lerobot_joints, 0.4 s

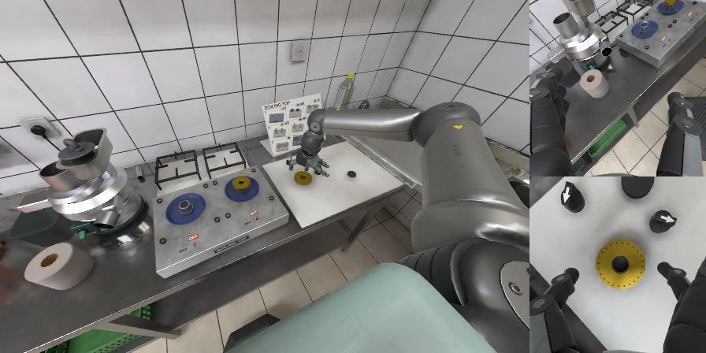R joints 100 57 -115 92 -65 -16 -114, 609 -446 909, 30 -22 -93, -55 -83 2, 102, tips 0 -61 145, 23 102 129, 0 59 147, -23 103 129. L joints 104 143 -75 129 -64 45 134, 280 477 1160, 73 -46 -51, -65 -70 -30, 126, tips 0 76 145, 23 -74 147, 0 -74 147, -23 -74 147. Torso joints 743. Base. Head -24 45. Camera 127 -33 1472, 65 -28 -71, -40 -92 0
{"right_j1.pos": 99.8, "right_j2.pos": 57.3, "right_j3.pos": -115.0, "right_j4.pos": 91.5, "right_j5.pos": -65.4, "right_j6.pos": -15.8, "right_j7.pos": -113.6, "right_grip.pos": 81, "right_thumb_x.pos": 0.0, "right_thumb_y.pos": -60.6, "right_thumb_z.pos": 144.8, "right_index_x.pos": 23.0, "right_index_y.pos": 102.4, "right_index_z.pos": 129.4, "right_middle_x.pos": 0.0, "right_middle_y.pos": 59.1, "right_middle_z.pos": 147.0, "right_ring_x.pos": -23.0, "right_ring_y.pos": 102.5, "right_ring_z.pos": 129.3, "left_j1.pos": 104.1, "left_j2.pos": 143.1, "left_j3.pos": -74.6, "left_j4.pos": 128.7, "left_j5.pos": -64.3, "left_j6.pos": 44.7, "left_j7.pos": 134.4, "left_grip.pos": 100, "left_thumb_x.pos": 0.0, "left_thumb_y.pos": 75.7, "left_thumb_z.pos": 144.9, "left_index_x.pos": 23.0, "left_index_y.pos": -74.1, "left_index_z.pos": 146.5, "left_middle_x.pos": 0.0, "left_middle_y.pos": -74.1, "left_middle_z.pos": 146.5, "left_ring_x.pos": -23.0, "left_ring_y.pos": -74.1, "left_ring_z.pos": 146.5, "t1.pos": 742.9, "forward.pos": 0.0, "left.pos": 0.0, "turn_left.pos": 0.0, "pan.pos": -23.7, "tilt.pos": 45.1}

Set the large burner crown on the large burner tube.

{"right_j1.pos": 100.8, "right_j2.pos": 57.2, "right_j3.pos": -116.9, "right_j4.pos": 91.3, "right_j5.pos": -64.4, "right_j6.pos": -15.4, "right_j7.pos": -113.3, "right_grip.pos": 81, "right_thumb_x.pos": 0.0, "right_thumb_y.pos": -61.0, "right_thumb_z.pos": 144.8, "right_index_x.pos": 23.0, "right_index_y.pos": 102.4, "right_index_z.pos": 129.6, "right_middle_x.pos": 0.0, "right_middle_y.pos": 59.5, "right_middle_z.pos": 146.9, "right_ring_x.pos": -23.0, "right_ring_y.pos": 102.7, "right_ring_z.pos": 129.3, "left_j1.pos": 104.1, "left_j2.pos": 143.2, "left_j3.pos": -74.7, "left_j4.pos": 128.7, "left_j5.pos": -64.3, "left_j6.pos": 44.6, "left_j7.pos": 134.3, "left_grip.pos": 100, "left_thumb_x.pos": 0.0, "left_thumb_y.pos": 75.8, "left_thumb_z.pos": 144.9, "left_index_x.pos": 23.0, "left_index_y.pos": -74.1, "left_index_z.pos": 146.5, "left_middle_x.pos": 0.0, "left_middle_y.pos": -74.1, "left_middle_z.pos": 146.5, "left_ring_x.pos": -23.0, "left_ring_y.pos": -74.1, "left_ring_z.pos": 146.5, "t1.pos": 743.4, "forward.pos": 0.0, "left.pos": 0.0, "turn_left.pos": 0.0, "pan.pos": -23.6, "tilt.pos": 45.1}
